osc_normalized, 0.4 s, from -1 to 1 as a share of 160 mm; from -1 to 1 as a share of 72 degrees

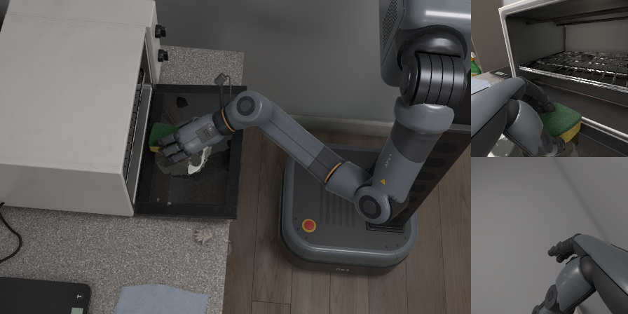R 533 -111 1385, 58 80 -14, 77 -48 43, 96, tips 17 -13 122, 29 106 124, 6 107 125, -18 107 121. L 569 178 935, 57 -23 -79, -60 -78 -20, 45, tips 17 -16 124, 26 -75 125, 6 -79 125, -15 -72 121. Camera 419 884 2312, 0 -44 -90, -100 -8 4

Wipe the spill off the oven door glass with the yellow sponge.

[0.000, 0.000, 0.000, 0.000, 0.000, 0.000, -1.00, 0.000, 0.000, 0.000, 0.000, 0.000, 0.000, 0.000, 0.000, 0.000, 0.000, 0.000, 0.000, 0.002, -0.138, -0.003, 0.000, 0.000, 0.000, 0.44, 0.000, -0.025, -0.004, 0.001, 0.007, 0.004, 0.000, 0.007, 0.000, 0.000, 0.000, 0.000]
